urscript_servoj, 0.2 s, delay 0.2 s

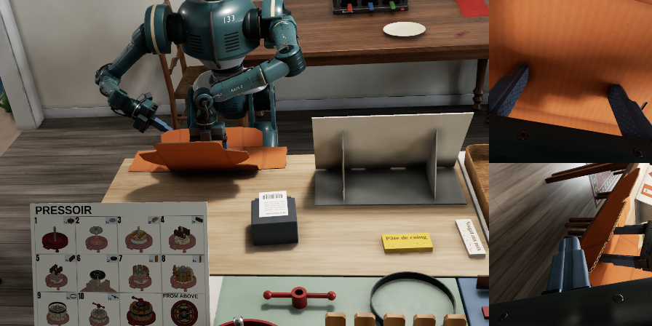R joints -13 50 -3 126 95 -63 32, 327 -162 44, 17 83 -53, 10 52 85, 0. L joints 87 14 -103 87 82 -74 75, 474 10 16, 9 0 -100, -1 100 0, 90. Torso joints 323. Base. Camera 2120 410 1021, -84 -15 -52, -11 99 -9
servoj([-0.2249, 0.8804, -0.0509, 2.2027, 1.6561, -1.0922, 0.5607]) # right
rq_move(255) # right
servoj([1.5144, 0.2388, -1.8025, 1.5112, 1.4395, -1.2992, 1.3133]) # left
rq_move(46) # left
set_torso([0.323])
set_base([0.000, 0.000, 0.0000])

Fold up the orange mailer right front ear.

servoj([0.1086, 0.7795, -0.2147, 2.0323, 1.6005, -1.2823, 0.5962]) # right
servoj([1.4979, 0.2354, -1.8127, 1.5023, 1.4324, -1.2863, 1.3133]) # left
rq_move(45) # left
set_base([0.000, 0.000, -0.0005])
